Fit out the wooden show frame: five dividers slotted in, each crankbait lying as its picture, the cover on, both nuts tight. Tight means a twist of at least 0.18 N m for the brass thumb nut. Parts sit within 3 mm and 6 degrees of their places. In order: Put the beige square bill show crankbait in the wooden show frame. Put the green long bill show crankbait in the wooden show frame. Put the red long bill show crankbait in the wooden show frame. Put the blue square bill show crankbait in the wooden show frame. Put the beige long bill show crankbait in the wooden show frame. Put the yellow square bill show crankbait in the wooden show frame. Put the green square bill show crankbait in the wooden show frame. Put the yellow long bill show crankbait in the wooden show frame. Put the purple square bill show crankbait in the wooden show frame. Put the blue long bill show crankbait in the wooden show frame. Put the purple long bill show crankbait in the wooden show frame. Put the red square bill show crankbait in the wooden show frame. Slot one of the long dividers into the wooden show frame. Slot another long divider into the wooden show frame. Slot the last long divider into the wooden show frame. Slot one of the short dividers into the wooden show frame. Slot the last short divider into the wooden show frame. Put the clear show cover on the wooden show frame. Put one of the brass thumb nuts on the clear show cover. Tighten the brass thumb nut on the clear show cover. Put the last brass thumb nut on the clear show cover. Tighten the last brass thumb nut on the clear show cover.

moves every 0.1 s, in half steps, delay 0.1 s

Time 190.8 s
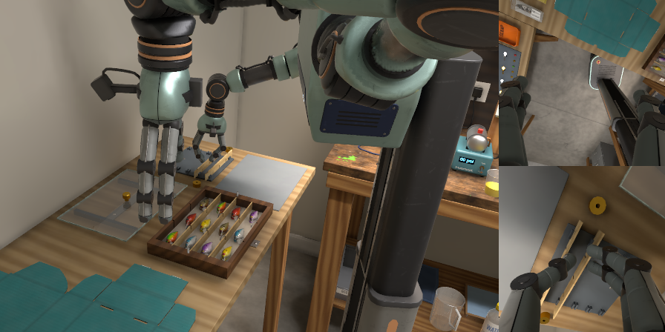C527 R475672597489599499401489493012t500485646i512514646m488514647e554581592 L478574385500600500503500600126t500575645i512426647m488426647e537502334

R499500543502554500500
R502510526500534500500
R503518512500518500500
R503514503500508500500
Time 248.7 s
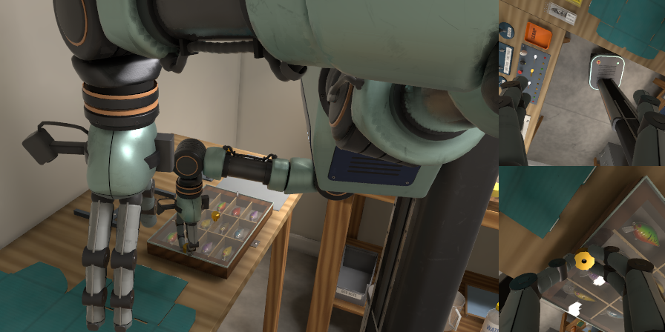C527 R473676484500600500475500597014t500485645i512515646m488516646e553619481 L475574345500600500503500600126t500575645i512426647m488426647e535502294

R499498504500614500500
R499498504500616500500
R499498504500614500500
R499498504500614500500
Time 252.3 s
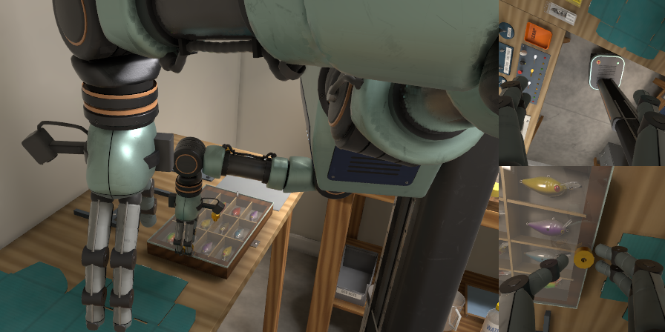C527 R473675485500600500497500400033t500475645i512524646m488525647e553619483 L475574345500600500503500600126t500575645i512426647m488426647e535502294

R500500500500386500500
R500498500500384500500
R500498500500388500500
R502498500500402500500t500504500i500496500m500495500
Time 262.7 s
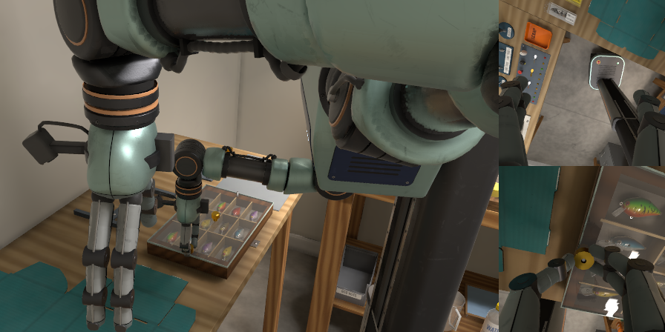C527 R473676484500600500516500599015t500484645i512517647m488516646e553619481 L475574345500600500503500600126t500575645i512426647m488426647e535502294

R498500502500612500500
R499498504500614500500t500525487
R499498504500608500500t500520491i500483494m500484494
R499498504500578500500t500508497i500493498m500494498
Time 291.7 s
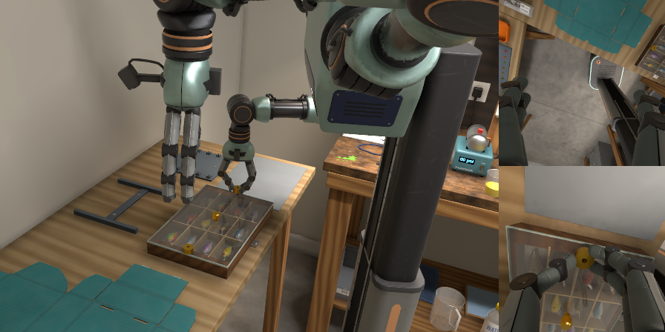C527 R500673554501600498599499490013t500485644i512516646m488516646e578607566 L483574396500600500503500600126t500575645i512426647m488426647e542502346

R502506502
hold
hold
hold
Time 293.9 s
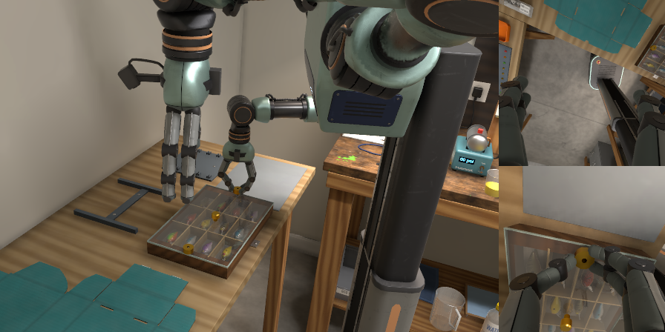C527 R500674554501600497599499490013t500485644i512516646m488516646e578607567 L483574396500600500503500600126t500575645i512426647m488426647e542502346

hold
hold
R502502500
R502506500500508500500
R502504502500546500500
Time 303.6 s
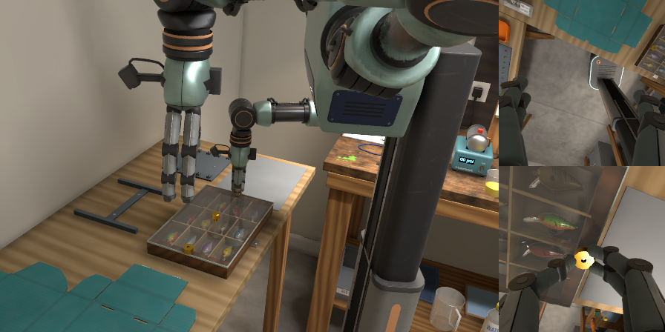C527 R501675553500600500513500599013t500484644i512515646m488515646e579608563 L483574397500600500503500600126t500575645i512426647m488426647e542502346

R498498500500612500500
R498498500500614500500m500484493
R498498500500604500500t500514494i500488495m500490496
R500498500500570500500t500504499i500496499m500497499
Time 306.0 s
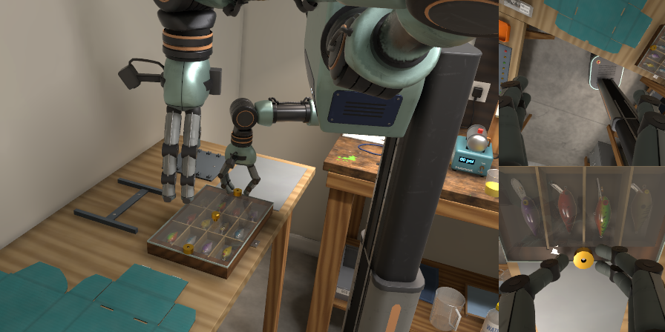C527 R501675553500600500402500522032t500475645i512525647m488524646e580607563 L483574396500600500503500600126t500575645i512426647m488426647e542502346

R501500504500388500500
R500500502498384500500
R500500502500386498500
R500498502500388500500
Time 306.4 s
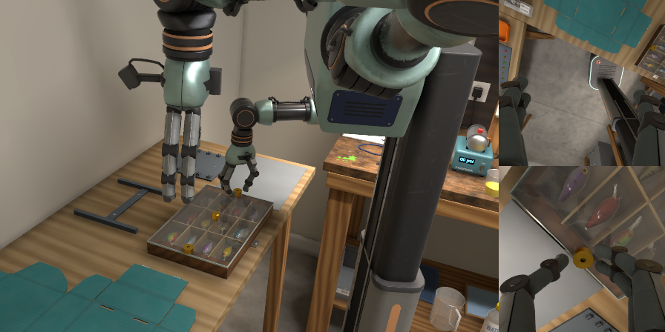C527 R501675554500600500419500442032t500475645i512525647m488524646e580607565 L483574396500600500503500600126t500575645i512426647m488426647e542502346

R498498502500386500500
R500498502500386500500
R500500500500384500500
R500500500500386500500
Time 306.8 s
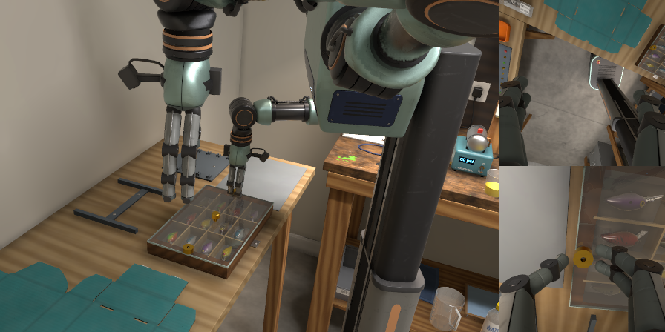C527 R501675554500600500489500401032t500475645i512525647m488524646e579607565 L483574396500600500503500600126t500575645i512426647m488426647e542502346

R498500500500386500500
R498498500500386500500
R500500500500386500500
R500500498500386500500
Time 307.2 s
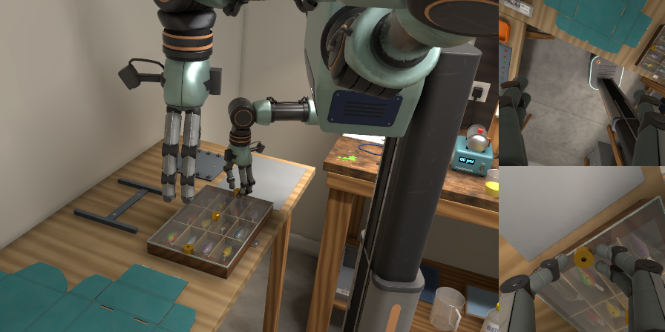C527 R500675554500600500568500427032t500475645i512525647m488524646e579608564 L483574396500600500503500600126t500575645i512426647m488426647e542502346

R500500498500388500500i500499500
R500498498500414500500t500505500i500495500m500496500
R502498500500450500500
R502500502500480500500i500495500m500496500
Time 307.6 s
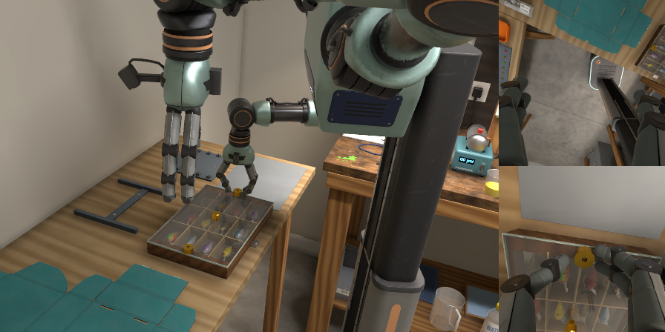C527 R500675554500600500599500488029t500477645i512523647m488523646e578608563 L483574396500600500503500600126t500575645i512426647m488426647e542502346

R502500502t500505500i500495500m500496500
Rt500504500i500495500m500496500
Rt500504500i500495500m500496500
Rt500499500i500500499m500499500
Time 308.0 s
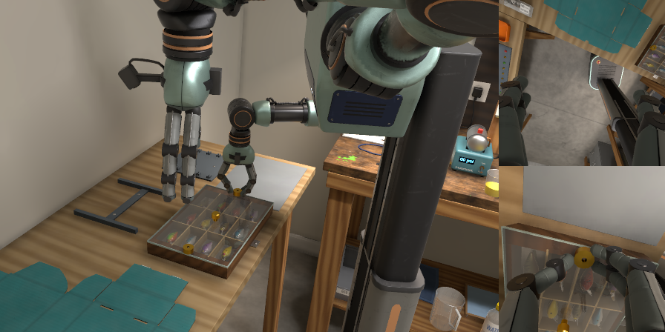C527 R500675554500600500600500492020t500482645i512518647m488519646e578608563 L483574397500600500503500600126t500575645i512426647m488426647e542502346

R500498502500530500500t500510496i500492497m500493498
R500500502500574500500t500519491i500484493m500486494
R502500502500604500500t500526487i500479492m500480492
R502498502500614502500t500523488i500480492
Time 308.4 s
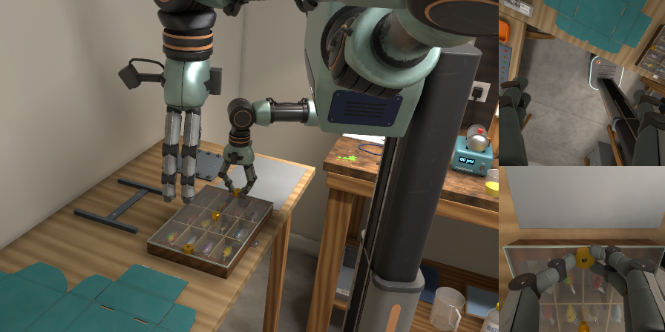C527 R500675554501600500591500459015t500485644i512516646m488517646e578608563 L483574397500600500503500600126t500575645i512426647m488426647e542502346

R502498502500616502500
R504498501500614500500m500483493
R504498499500616500500
R504498499500614500500
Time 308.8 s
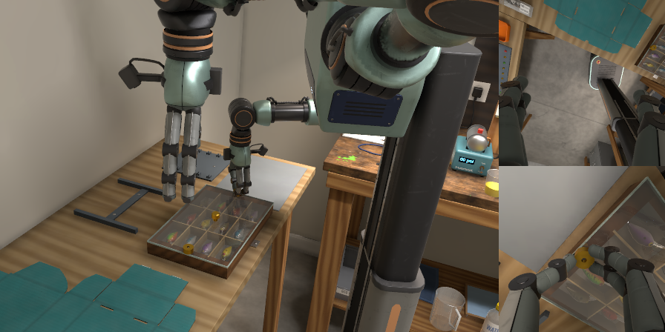C527 R500675554500600500529500404014t500485644i512516646m488516645e579608564 L483574397500600500503500600126t500575645i512426647m488426647e542502346

R504498499500612502500
R504498499500614502500
R503498497500614500500
R502498498500616500500
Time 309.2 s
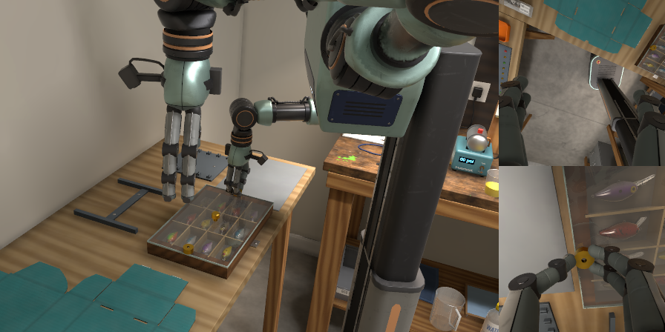C527 R501675554500600500448500415014t500485644i512516646m488516645e579607565 L483574397500600500503500600126t500575645i512426647m488426647e542502346

R502498498500614500500
R501498496500614500500
R501498496500614500500
R499498496500612500500
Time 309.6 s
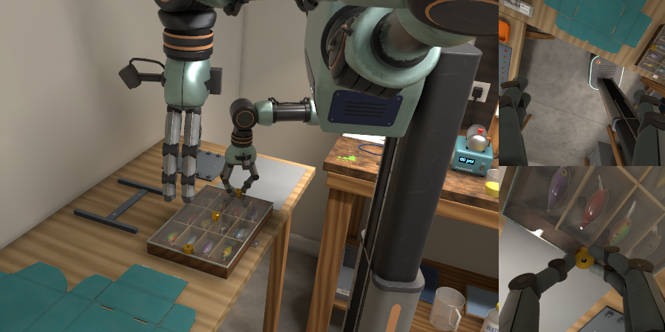C527 R501676554500600500401500483014t500485644i512515646m488516645e580607564 L483574397500600500503500600126t500575645i512426647m488426647e542502346

R499498496500614500500
R499498496500616502500
R497498497500616502500
R498498498500614500500
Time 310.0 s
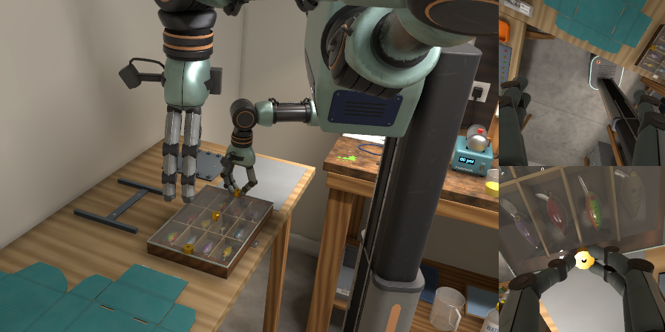C527 R501676553500600500422500563013t500485644i512516646m488516645e580608563 L483574397500600500503500600126t500575645i512426647m488426647e542502346

R498498498500612500500
R498498498500614500500
R498498498500614500500
R496498501500616500500
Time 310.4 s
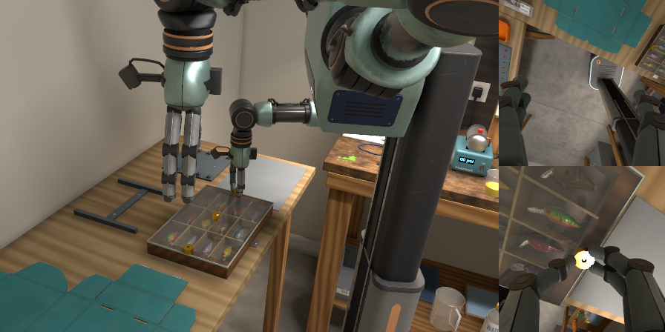C527 R501676553500600500495500600013t500485644i512516646m488516645e579608562 L483574397500600500503500600126t500575645i512426647m488426647e542502346

R498498500500614500500
R498498502500614500500
R498498502500614500500
R498498502500598500500t500514494i500488496m500489496
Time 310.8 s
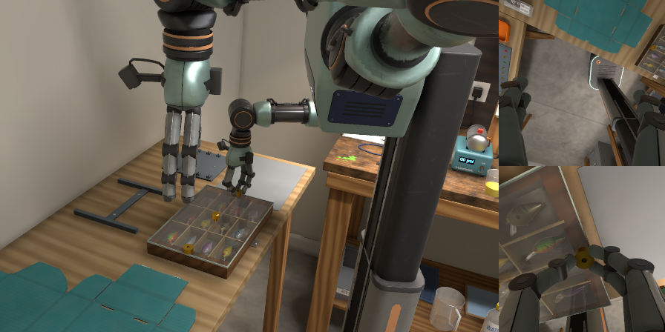C527 R500676553500600500572500569014t500485644i512516646m488516645e579608562 L483574397500600500503500600126t500575645i512426647m488426647e542502346

R500498502500558500500t500502499i500498499m500498499
R500498500500526500500t500499500i500501500m500501500
Rt500498500i500502500m500502500
R500500500500502500500t500497500i500503500m500503500
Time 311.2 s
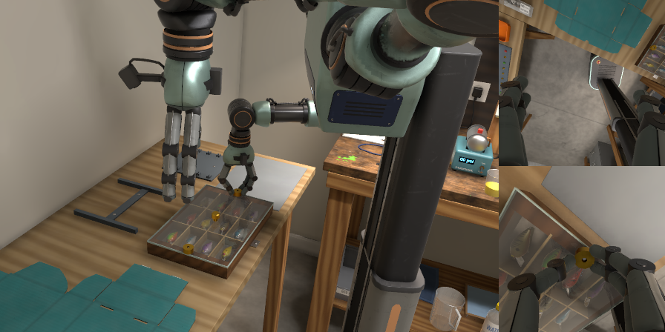C527 R500676553500600500593500537017t500483644i512518646m488518646e578608563 L483574397500600500503500600126t500575645i512426647m488426647e542502346

Rt500494500i500506500m500505500
Rt500493501i500506500m500506500
R502498502500492500500i500506500m500507500
R504498501500452500500t500496501i500502500m500503501
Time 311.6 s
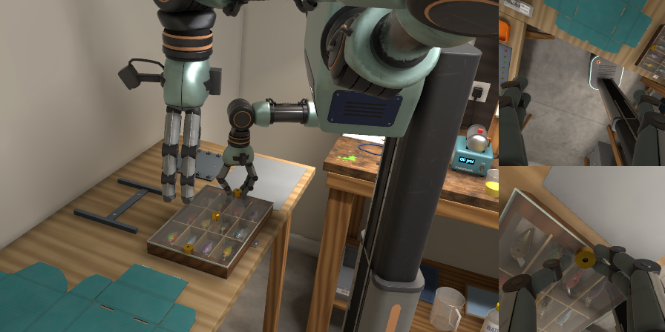C527 R500676553500600500593500537028t500477645i512523646m488523646e578608562 L483574396500600500503500600126t500575645i512426647m488426647e542502346

R504498499500410500500
R504498499500390500500
R504496499500386500500m500499500
R504498499498388500500
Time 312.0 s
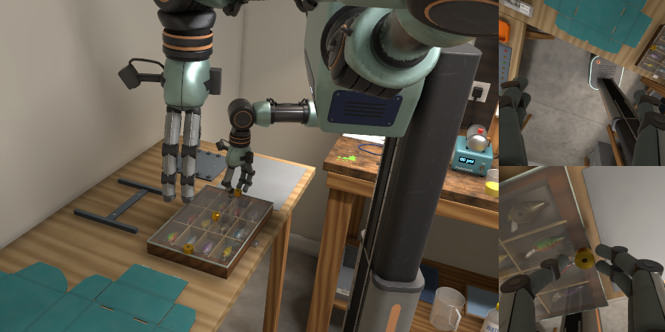C527 R500675553500600501552499586033t500475645i512525646m488525647e578608562 L483574397500600500503500600126t500575645i512426647m488426647e542502346

R504498499498386500500
R504500501500386500500
R504500501500386500500
R504498501500386500500
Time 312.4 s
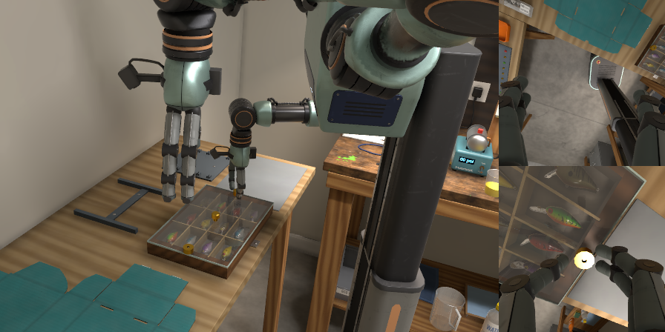C527 R501675553500600500470500595033t500475645i512525646m488525647e579608562 L483574397500600500503500600126t500575645i512426647m488426647e542502346

R503498503500386500500
R503500503500386500500
R503500503500386500500
R503498503498386500500
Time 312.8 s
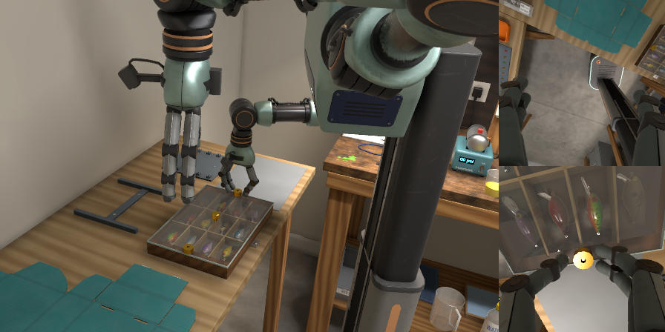C527 R501675553500600500409500541033t500475645i512525646m488525647e579608563 L483574396500600500503500600126t500575645i512426647m488426647e542502346

R503498503498384500500
R501500504500388500500
R500500502500388500500
R500498502500388500500
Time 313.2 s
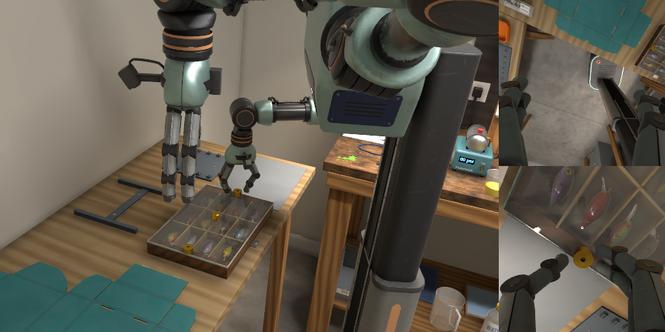C527 R501675554500600500409500458033t500475645i512525646m488525647e580607564 L483574397500600500503500600126t500575645i512426647m488426647e542502346

R500498502500388500500
R498498502500388500500
R498500502500388500500
R500500502500384500500
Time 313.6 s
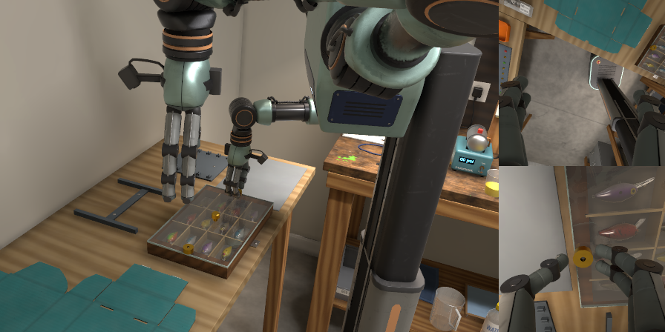C527 R501675554500600500471500404033t500475645i512525646m488525647e579607565 L483574396500600500503500600126t500575645i512426647m488426647e542502346

R500500500500386500500
R498498500500386500500
R498498498500386500500
R500500498500386500500
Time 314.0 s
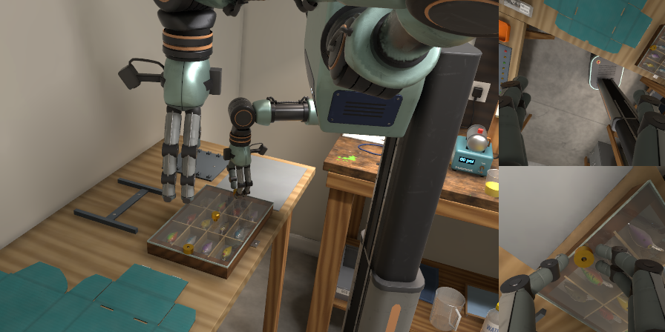C527 R500675554500600500552500415033t500475645i512525646m488525647e579607564 L483574396500600500503500600126t500575645i512426647m488426647e542502346

R502502498500386500500
R500502500500390500500t500502500i500499500m500498500
R500500500498414500500t500505500i500495500m500495500
R502498500498454500500m500495500
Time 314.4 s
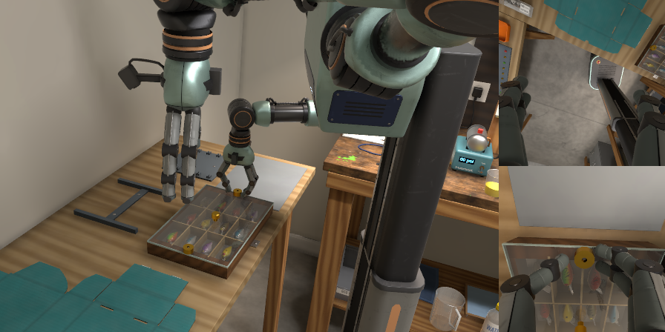C527 R500676554500600500598500479032t500475645i512524646m488524647e578608563 L483574396500600500503500600126t500575645i512426647m488426647e542502346

R502498500500482500500t500505500i500495500m500495500
Rt500505500i500495500m500495500
Rt500505500i500495500m500495500
Rt500505500i500501500m500494500
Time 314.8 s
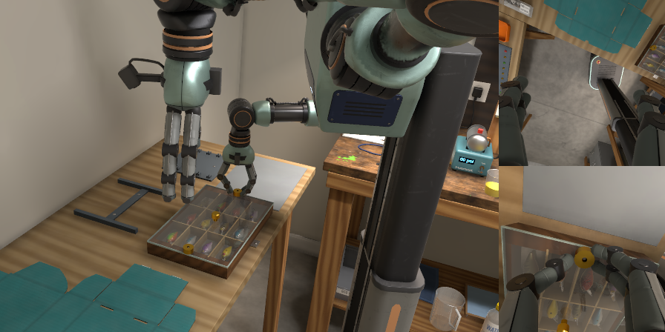C527 R500675554500600500600500493020t500482645i512519647m488519647e578608563 L483574397500600500503500600126t500575645i512426647m488426647e542502346

R500500502500502500500t500503499i500497499m500497499
R500500502500534500500t500512495i500490496m500490496
R503500503500580500500t500519491i500483494m500484493
R503500503500604500500t500518492i500485495m500485494
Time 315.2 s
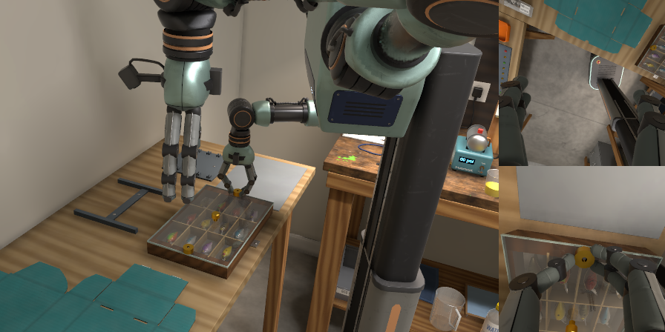C527 R500676554500600500597500475017t500484645i512518646m488517647e578608563 L483574396500600500503500600126t500575645i512426647m488426647e542502346

R503498503500614500500t500518492i500485495m500485494
R503498503500614500500
R504498501500614500500m500486495
R504498501500612500500m500485495
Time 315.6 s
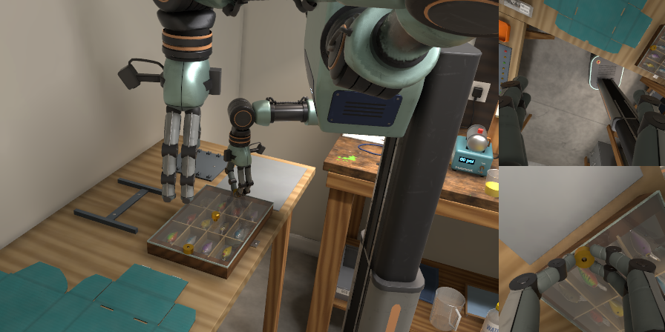C527 R500676554500600500546499411016t500484645i512518646m488516646e578608565 L483574396500600500503500600126t500575645i512426647m488426647e542502346

R504498501500616500500m500486495
R504498499502614500500t500519491i500484494m500485494
R504498499502612500500t500518492i500485495m500486495
R503498497500614500500
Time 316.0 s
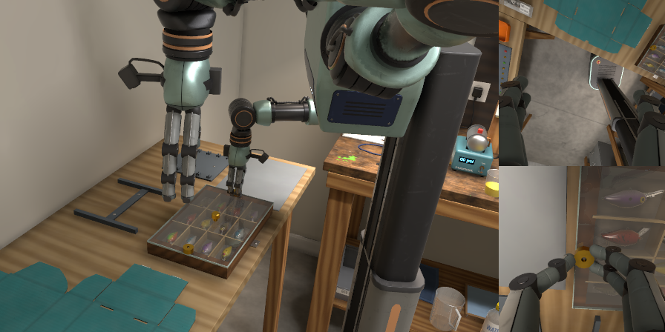C527 R501676555500600500464500407015t500484645i512517646m488516646e579607565 L483574397500600500503500600126t500575645i512426647m488426647e542502346

R503498497500614502500t500520491i500484494m500485494
R503498497500616502500t500521490
R503500495500616500500t500523488i500482493m500483493
R501500496500616500500t500525487i500480492m500481492
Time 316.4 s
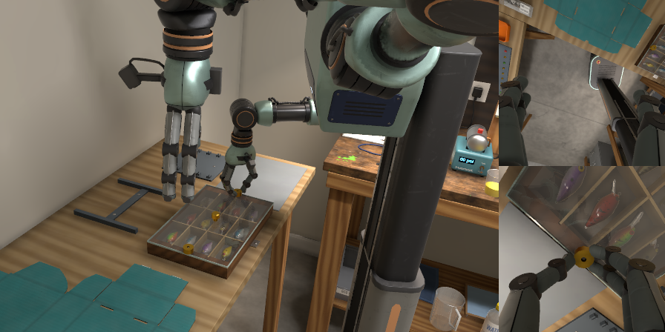C527 R501676554500600500407500464015t500484645i512517646m488516646e580607564 L483574397500600500503500600126t500575645i512426647m488426647e542502346

R501498496500614500500
R499498494500614500500
R497498495500614500500
R497498497500614502500
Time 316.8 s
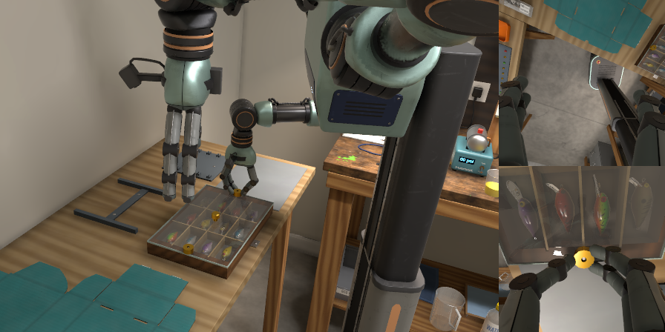C527 R501676554500600500412500547015t500484645i512517646m488515646e580608563 L483574397500600500503500600126t500575645i512426647m488426647e542502346

R497498497500612502500
R495498497500614500500
R495498497500614500500
R494498499500614502500
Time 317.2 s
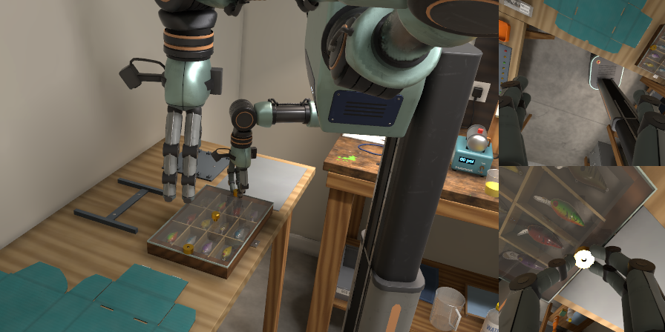C527 R501676553501600500477500597015t500484645i512517646m488515646e579608562 L483574397500600500503500600126t500575645i512426647m488426647e542502346

R494498501500614502500
R494498501500616500500
R495500503500616500500
R497500503500612502500
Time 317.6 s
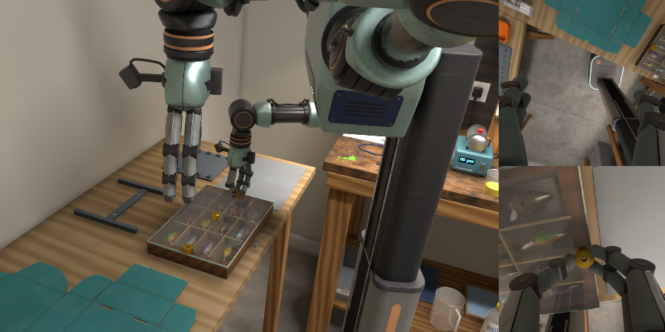C527 R501676553501600500558499582015t500484645i512517646m488515646e579608562 L483574396500600500503500600126t500575645i512426647m488426647e542502346

R497498503500594502500t500514494i500488496m500489496
R497498503500556500500t500501500i500499500m500499500
R498498502500524500500t500499500i500501500m500501500
Rt500497500i500502500m500502500
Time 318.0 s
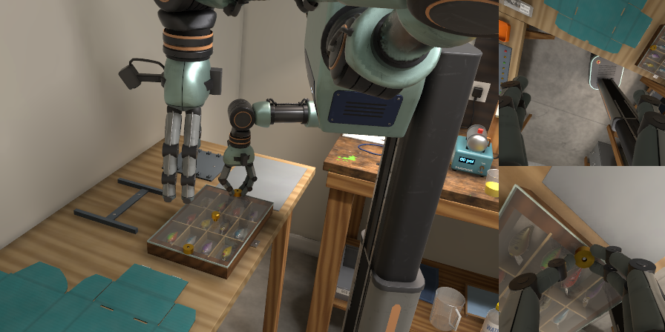C527 R500676553501600500592499538017t500483645i512518647m488517647e578608562 L483574396500600500503500600126t500575645i512426647m488426647e542502346

R500500502t500497499i500503499m500503499
R500500502500500500500t500493500i500506500m500506500
Ri500506500m500507499
R502498502500482500500i500503500m500505500
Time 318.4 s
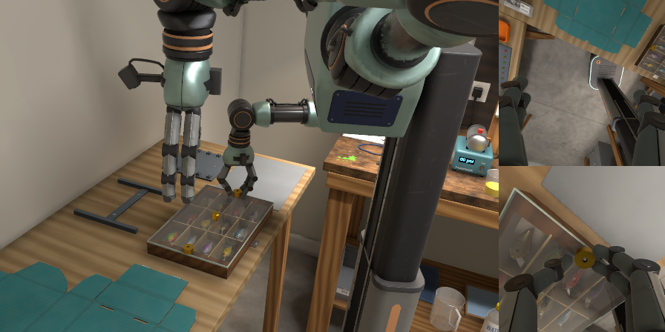C527 R500676553500600500593500537026t500478645i512523646m488521647e578608562 L483574396500600500503500600126t500575645i512426647m488426647e542502346

R502498500500440500500t500497500m500502500
R504498499500404500500
R504496499500388500500t500499500
R504496499500384500500
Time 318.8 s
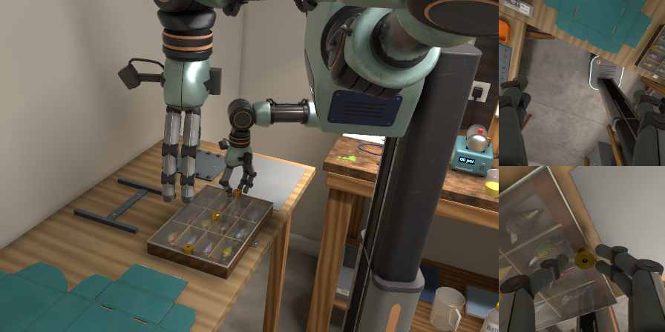C527 R500676553500600500563499577033t500475645i512525646m488525647e578608562 L483574397500600500503500600126t500575645i512426647m488426647e542502346

R504498499498388500500
R504498499498388500500
R504498501500386500500
R504500501500384500500
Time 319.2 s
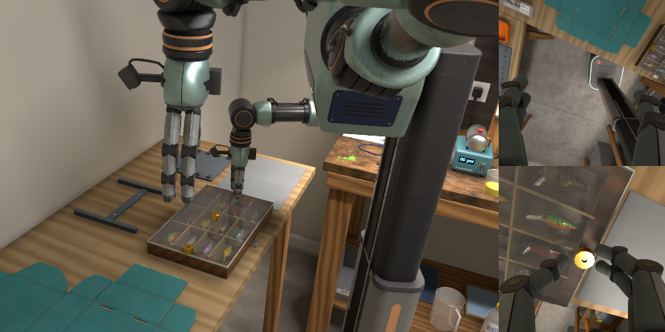C527 R501675553500600500484500599033t500474645i512525646m488525647e579608563 L483574396500600500503500600126t500575645i512426647m488426647e542502346

R504500501500388500500
R503498503500388500500
R503498503500388500500
R503500503500384500500
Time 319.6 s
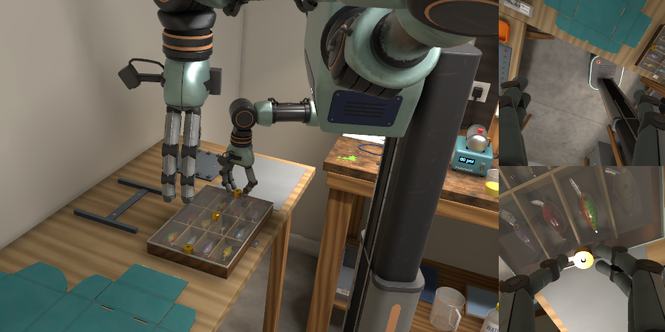C527 R501675553500600500416500554033t500474645i512525646m488525647e579608563 L483574396500600500503500600126t500575645i512426647m488426647e542502346

R503500503500386500500
R501498504500386500500
R501498504498386500500
R500500502498388500500
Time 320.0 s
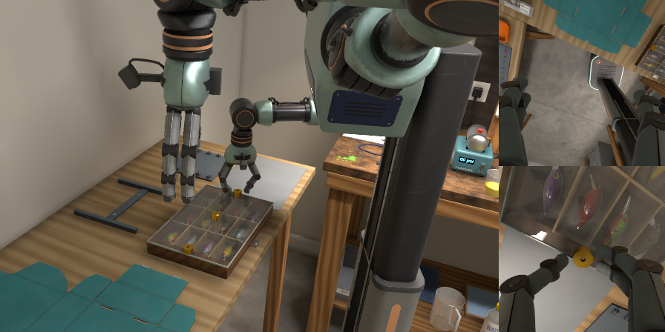C527 R501675554500600500404500472033t500474645i512525646m488525647e580607564 L483574396500600500503500600126t500575645i512426647m488426647e542502346

R500500502500386500500
R500498502500386500500
R500498502500384500500
R498500502500386500500
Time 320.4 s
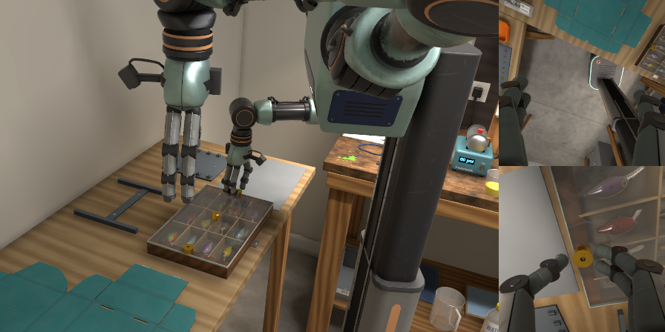C527 R501675554500600500456500410033t500474645i512525646m488525647e579607565 L483574396500600500503500600126t500575645i512426647m488426647e542502346

R498500500500386500500
R500498500500386500500
R500498500500388500500
R500500500500386500500
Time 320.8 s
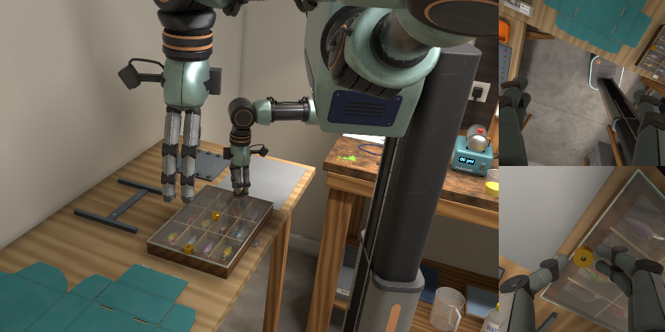C527 R500675554500600500539500408033t500474645i512525646m488525647e579607565 L483574396500600500503500600126t500575645i512426647m488426647e542502346

R500502498500388500500
R500502498500386500500
R500502498500392500500t500504500i500496500m500496500
R500500500500432500500m500495500
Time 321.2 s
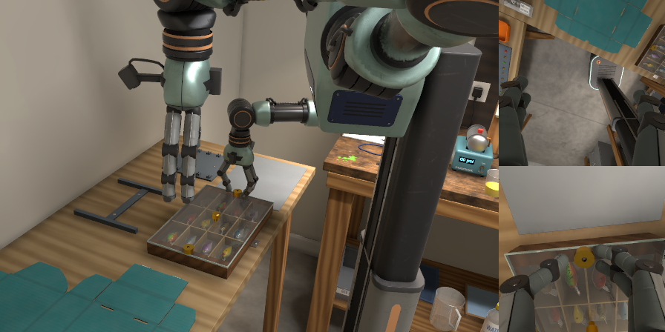C527 R500676554501600500594500467033t500474645i512525646m488525647e578608563 L483574396500600500503500600126t500575645i512426647m488426647e542502346

Rt500504500i500496500m500495500
Rt500504500i500496500m500495500
Rt500504500i500496500m500495500
Rt500504500i500500501m500495500
